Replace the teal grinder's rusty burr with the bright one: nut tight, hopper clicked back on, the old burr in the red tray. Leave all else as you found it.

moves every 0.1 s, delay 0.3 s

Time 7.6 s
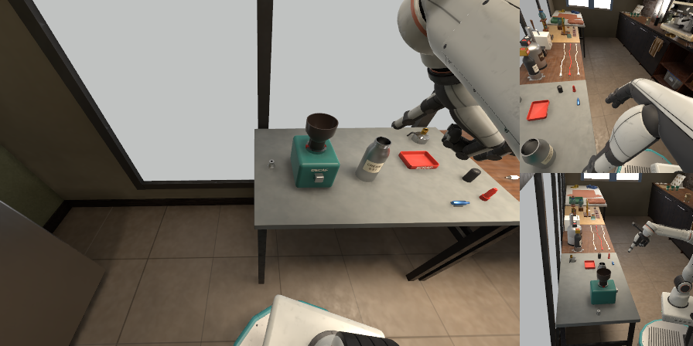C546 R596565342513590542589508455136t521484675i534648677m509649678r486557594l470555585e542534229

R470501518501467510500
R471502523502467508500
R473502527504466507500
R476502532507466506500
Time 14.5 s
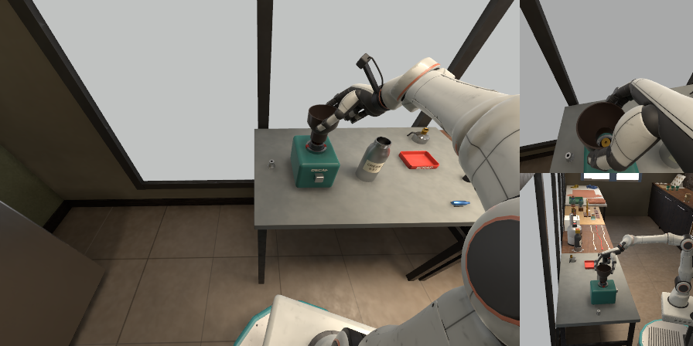C546 R555589403443578526542500591096t521509677i534627678m509626678r486560580l469559573e548533257

R500492499500499500500
R498485502
R490487515500497500500
R480495529500494500500
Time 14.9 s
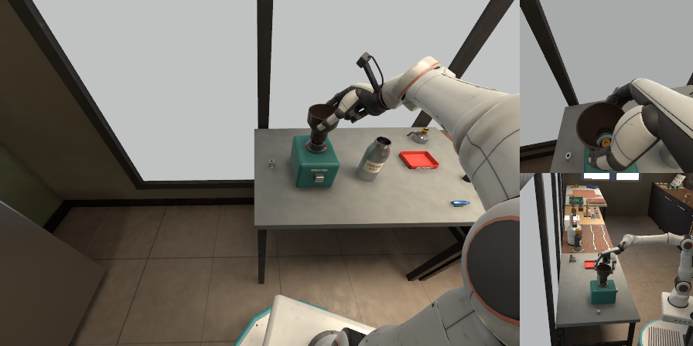C546 R555589403443578526541500591096t521509677i534627678m509626678r485561580l469559573e548533257

R472505539500493500500
R471512540500494500500
R469517541500494501500
R471520540501494501500
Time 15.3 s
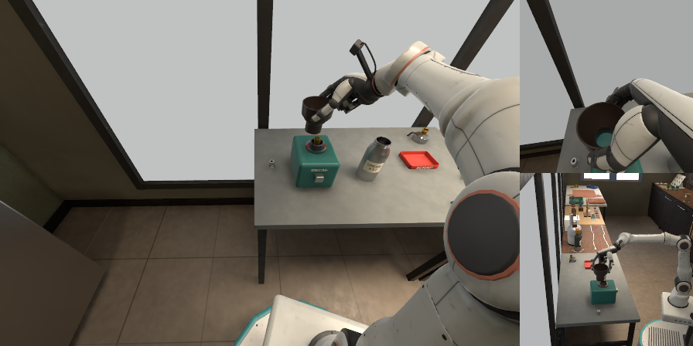C546 R549585411442579522536501593096t521509677i534627678m509626678r485561580l469559573e549534264

R471524539501495501500
R473526537501495501500
R473529536501495501500
R474532535501496501500
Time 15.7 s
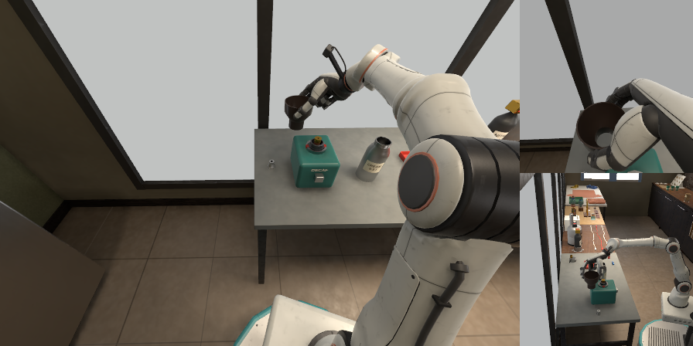C546 R536593429440579514526502597096t521509677i534627678m509626678r485561580l469559573e551540283

R477535532501497501500
R480538528502496501500
R484541523502497501500
R488539517501498501500
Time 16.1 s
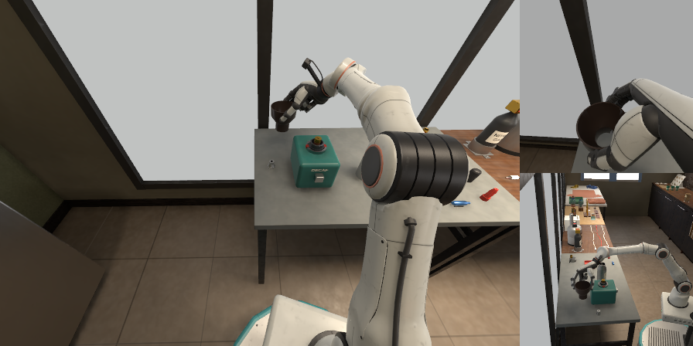C546 R524607444439579509518503598096t521509677i534627678m509626678r485561580l469559573e551551301

R492536510501499501500
R497531505501499501500
R499526502
R501522500
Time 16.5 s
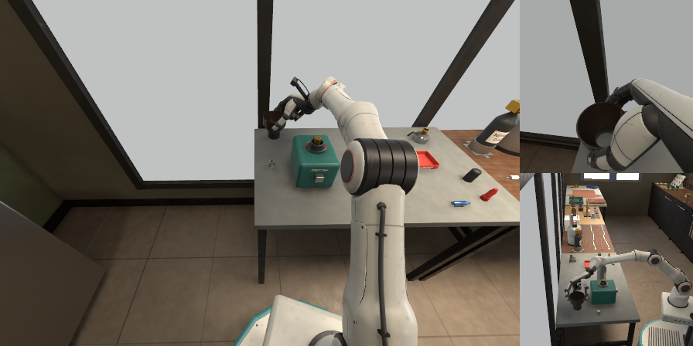C546 R518624453438578505512503599096t521509677i534627678m509626678r485561580l469559573e550563313

R501515498
R501509499
R501504499
hold
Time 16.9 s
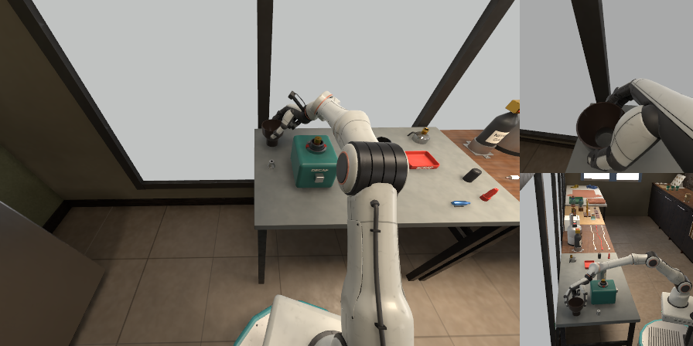C546 R517636454438578505511503599096t521509677i534627678m509626678r485561580l469559573e550567317

hold
Rt501525499i499487500m500487499
R501502499t499500500i499500500m500499500
Rt500499500i500501500m500501500
R500501498t500499500i500502500m500502500
Rt499500500i500502500m500503500
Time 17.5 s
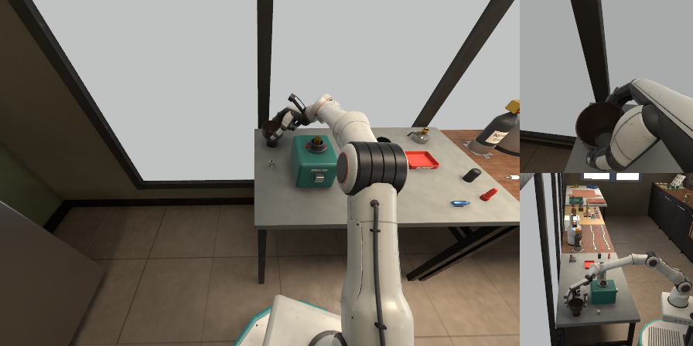C546 R517636455437578506512502599097t523508677i534627678m509626678r485561580l469559573e550567317

R501498498t499499500i500503500m500503500
R504492499t499491500i500508500m500508500r500497504l501498503
R508484499t499487500i499511500m500512500r501495505l501497505
R512472498t499485499i499515499m500516500r500498508l501497508
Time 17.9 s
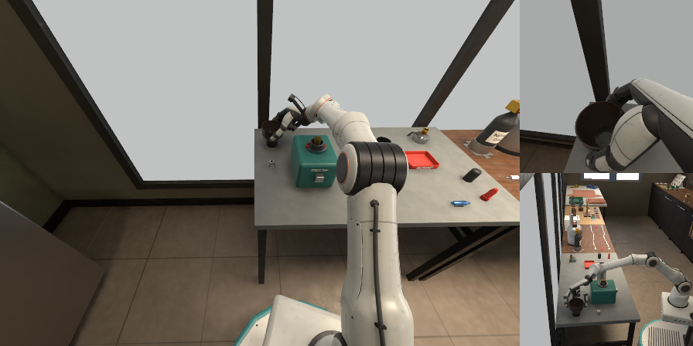C546 R517637455438578506512502599103t523505677i534629678m509629678r485561580l469559573e550567317

R516465497t499487498i500511499m500514500r500499505
R515467498i500507499r500500504l500500504
R511475498r500500503l500500502
R506486498t500499500r500500503l501500503
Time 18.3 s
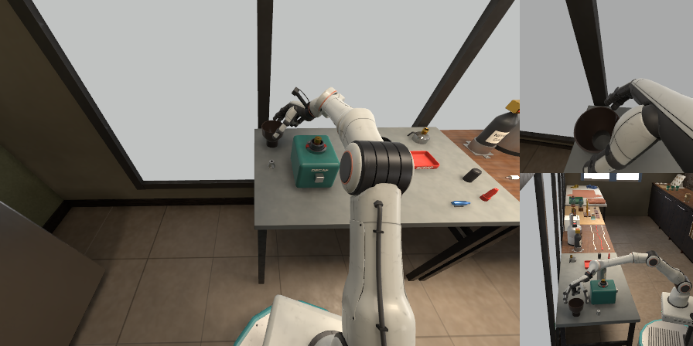C546 R521629454438578506512502599133t522490676i534644678m509644678r486557587l469556579e551566316

Rr500500503
Rr500500503l501500502
Rr500500503
R500499499
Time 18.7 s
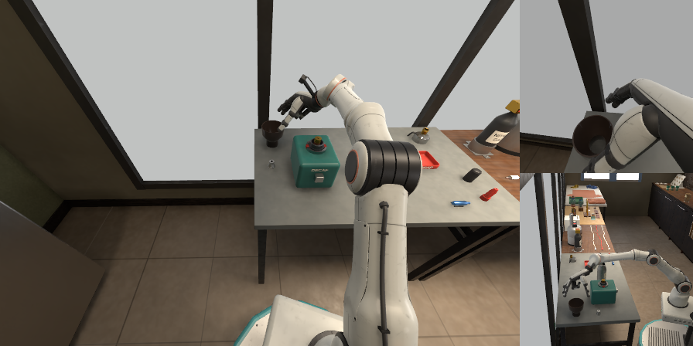C546 R525620454438578506512502599136t521484675i534649677m509649678r486557591l470556583e552564314

R501496497500501499500t500505501i500491501m500495500
R503490494499501497500t500510501i500486501m500489500
R506482487499502494500t500512501i500486501m500488500
R512478477498504490500t500513500i500488500m500488500
